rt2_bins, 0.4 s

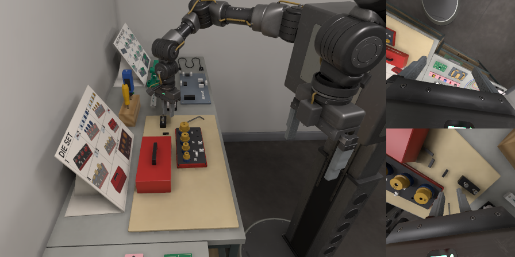R 483 -461 107, 0 0 -100, 56 -83 0, 29. L 370 230 422, 0 0 -100, 0 100 0, 110. Base. Camera 713 523 755, -27 -76 -59, -95 32 2

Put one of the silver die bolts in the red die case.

0 133 78 112 128 128 128 187 128 128 128 128 128 128 0 128 128 128
